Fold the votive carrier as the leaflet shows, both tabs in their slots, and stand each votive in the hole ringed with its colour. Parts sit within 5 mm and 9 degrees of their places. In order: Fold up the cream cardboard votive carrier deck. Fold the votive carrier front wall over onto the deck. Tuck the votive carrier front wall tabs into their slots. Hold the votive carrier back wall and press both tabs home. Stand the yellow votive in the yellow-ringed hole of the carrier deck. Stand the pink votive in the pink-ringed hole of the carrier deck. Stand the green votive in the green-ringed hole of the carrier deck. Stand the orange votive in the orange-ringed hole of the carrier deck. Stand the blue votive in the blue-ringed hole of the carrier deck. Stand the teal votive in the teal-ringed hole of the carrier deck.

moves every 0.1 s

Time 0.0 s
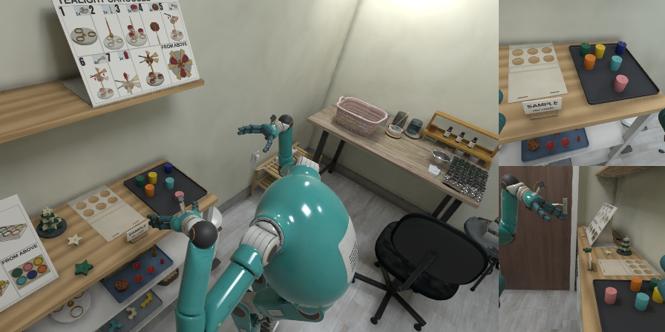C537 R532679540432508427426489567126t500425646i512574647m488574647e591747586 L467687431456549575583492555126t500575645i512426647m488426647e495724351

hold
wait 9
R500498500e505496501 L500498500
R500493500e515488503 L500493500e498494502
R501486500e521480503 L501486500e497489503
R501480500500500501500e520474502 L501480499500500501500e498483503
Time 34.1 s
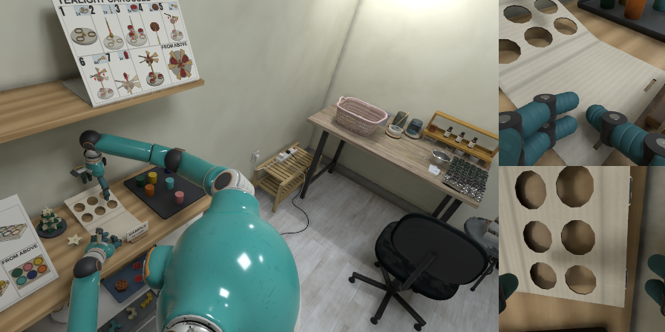C537 R382726485495600504420494560109t500437646i512563647m488562647e459679487 L407744441492548587600501509006t500512645i512489647m488489647e438716320

R495510504497500497500t500508500i500496500m500496500
R496511504498500497500t500502500i500496500m500496500
R496513503498500497500t500508500i500491500m500496500
R497518503497500497500t500501500i500496500m500496500
R498521503497500497500t500508500i500496500m500496500
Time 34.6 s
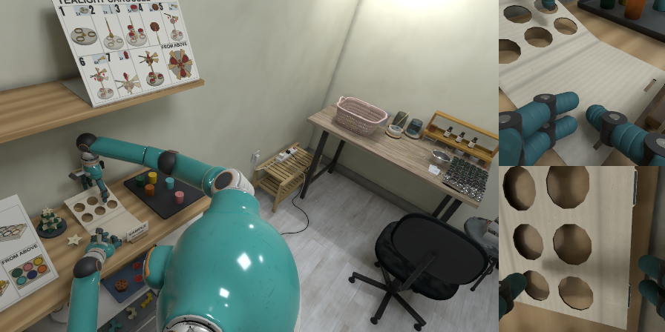C537 R381733486502600499420502560095t500443646i512555647m488556647e455679483 L407744441492548587600501509006t500512645i512489647m488489647e438716320

R498520503498500497500t500503500i500496500m500496500
R498514502t500507500m500496500 Lm500491504
R499507501t500500499i500496500m500495500
R500503500t500507500i500496500m500495500
R502501499t500501500i500496500m500495500
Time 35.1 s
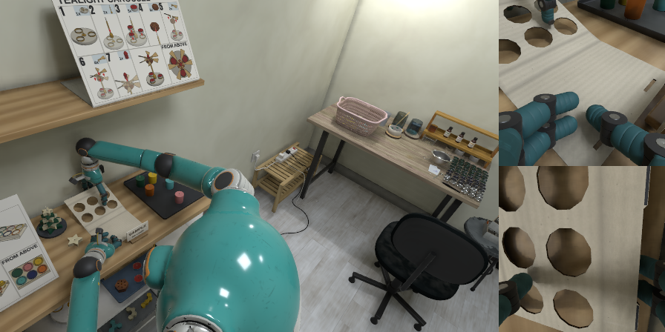C537 R380738486504600498420504560083t500450645i512550647m488550647e453680480 L407744441492548587600501509006t500512645i512489647m488489647e438716320

R502501499t500508500i500496500m500495500
R501501499501500501500t500501500i500496500m500495500
R501502499t500507500i500496500m500495500
R500503501501500501500t500501500i500496500m500495500
R499504501502500502500t500506500i500496500m500495500
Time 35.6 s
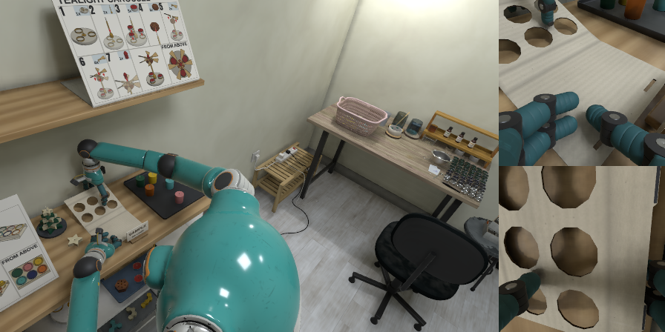C537 R381739486502600500420501560071t500456646i512545647m488543647e455682482 L407744441492548587600501509006t500512645i512489647m488489647e438716320

R499506501502500503500t500501500i500495500m500495500
R499509501502500504500t500504500i500495500m500495500
R499510502503500504500t500504500i500495500m500500499
R499510502504500504500i500495500m500501500
R499511502504500504500t500505500i500500499
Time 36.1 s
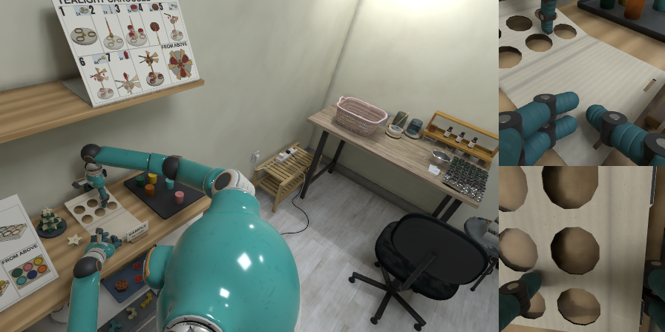C537 R381741486495600504420493560067t500457645i512540647m488542646e459685483 L407744441492548587600501509006t500512645i512489647m488489647e438716320

R499512502505500505500
R498511502505500506500t500505500i500501500
R499509502505500506500t500508500
R500508501506500506500t500510499i500492499m500493499e513504507
R501508500506500506500t500519498i500485498m500486499 Lm500492503
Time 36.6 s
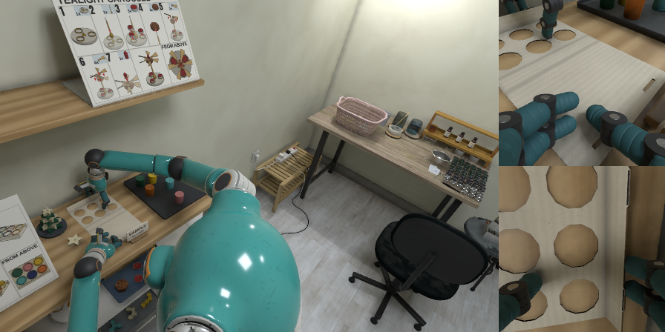C537 R381742486487599511421483559066t500458645i512541647m488541646e463687486 L407743441492548587600501509006t500512645i512489647m488488647e438715321

R502508500505500506500t500524496i500480497m500481498
R502508500504501505500m500485498
R503507499t500519496i500481497m500483497
R504504498t500514497i500483497m500484497 Lm500492503
R503503498i500485497m500486497
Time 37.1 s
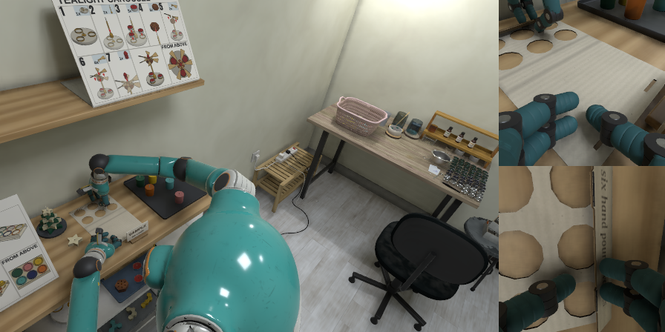C537 R382744485481597515423476559015t500488640i512520644m488520644e467689488 L407744441492548587600501509006t500512645i512489647m488489647e438715320

R503503497t500504501i500490499m500491499 L500510499
R504504497499499498500t500486506i500505503m500505503
R503504499497500496500t500486506i500507504m500508504
R502503500495500494500i500508504m500507503 L499511499
R502506499494500492500t500490504i500504502m500501501
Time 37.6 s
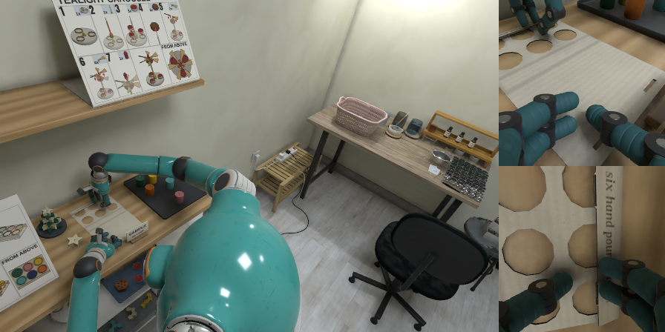C537 R384744484487599510421483559022t500483643i512522647m488522647e467688488 L407744441492548587600501509006t500512645i512489647m488489647e438715321

R501507500493500490500t500490504
R500507500493500491500t500490504
Rt500490503
Ri500500501
R501509499499500498500
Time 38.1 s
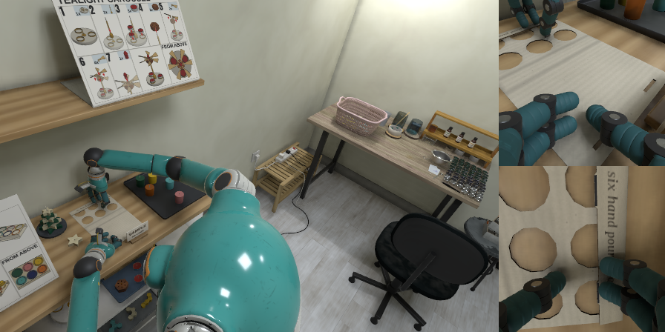C537 R384743484495600504421494560028t500477646i512523647m488522647e461686485 L407744441492548587600501509006t500512645i512489647m488489647e438715321

Ri500499501m500499500
hold
R501507499 Lm500493503
R500503500
R499501501t500495501i500499500m500500499
R497499503m500501500
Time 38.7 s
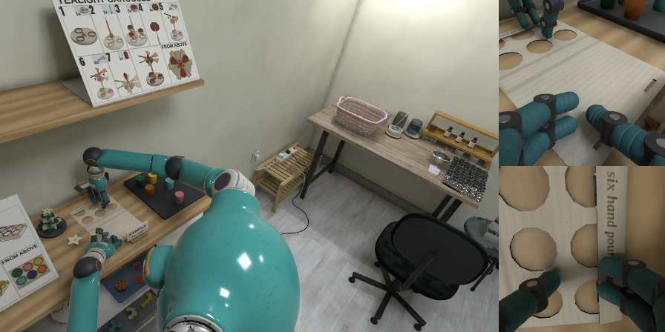C537 R384743484496600503420495560032t500472647i512522647m488521646e461686485 L407744441492548587600501509006t500512645i512489647m488489646e438715320

R494498505t500504499i500496499m500499500
R492499506t500510497i500494498m500495499
R491502507t500516495i500491497m500491498
R491503507t500510497i500494498m500494498 L500511499
R492503507t500502500i500499500m500499500
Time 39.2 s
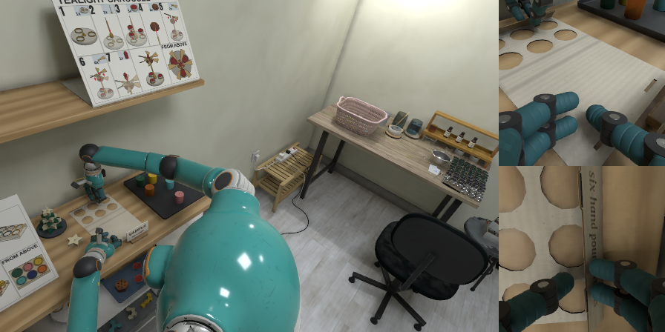C537 R379742487497600503420496560012t500485643i512514644m488514645e456684482 L407744441492548587600501509006t500512645i512489647m488489646e438715321

R493504506t500500501i500500501m500499501
R494504504i500500501
R496505504499500499500t500502500i500498500m500498500
R496505503t500503499i500496499m500497499
R497503502t500504499i500496499m500496499
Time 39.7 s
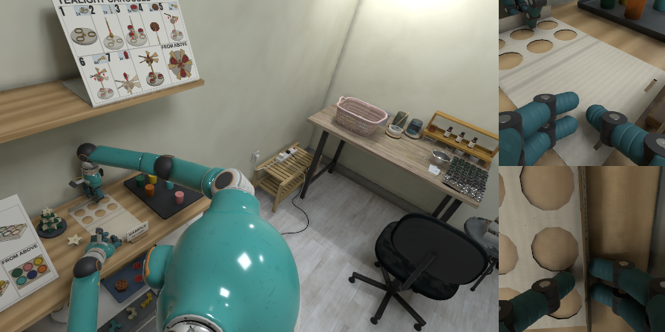C537 R377744489498600502420497560010t500486644i512513645m488513645e452682478 L407744441492548587600501509006t500512645i512489647m488489646e438715321

R498502502t500505499i500495499m500496499 Lm500492504
R498502502t500505499m500496499
R498502502t500505499i500495499m500495499
Rt500505499i500495499m500495499
Rt500505499i500494499m500494499
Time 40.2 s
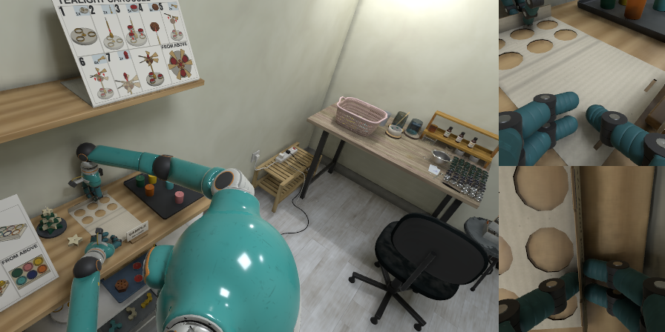C537 R376744490498600502420497560000t500492643i512509644m488509645e451681478 L407744441491548587600501509006t500512645i512489647m488489647e438715320

Rt500506497i500494498m500494498
Rt500507497i500492498m500493498
Rt500508496i500492497m500492497
Rt500508496i500491497m500491497
R500499500501500501500t500510496i500490496
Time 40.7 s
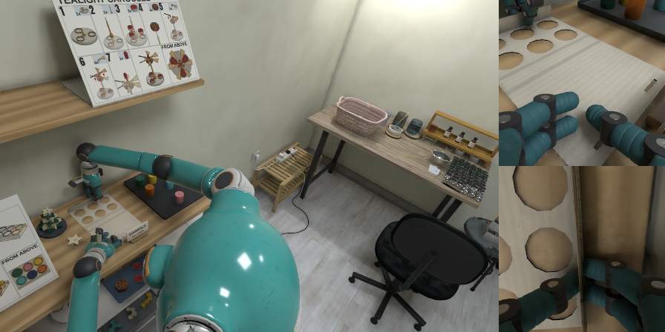C537 R376744490497600502420496560000t500493643i512507645m488508645e451681478 L407744441491548587600501509006t500512645i512489647m488489647e438715320

R501494499504500504500t500510495m500490496 Lm500491503
R502489498506500507500t500511495i500489496
R504486497507500508500t500512494i500488495m500488495
R505485496508500509500t500513494
R506484495509499511500t500514493i500487494m500487494
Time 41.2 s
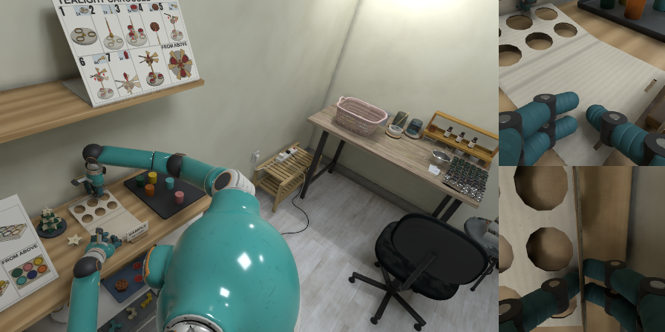C537 R378736489481597515423476559000t500493643i512507645m488507645e462684486 L407744441492548587600501509006t500512645i512489647m488489646e438715321

R508482493510499513500
R510480491511500514500i500486493
R512480489512500514500
R513482488513499514500
R514484488512499514500
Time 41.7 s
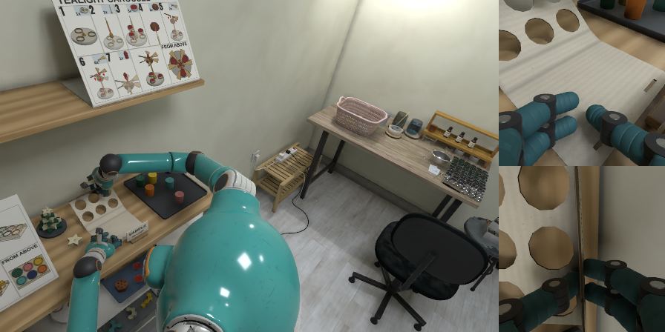C537 R384724484455582535434443549000t500494643i512507645m488507645e476686495 L407744441492548587600501509006t500512645i512489647m488489646e438715321

R515486487512500515500e520501509
R516487485512500515500
R518488484512499514500
R518490484512499514500 Lm500492504
R518494484512500513500
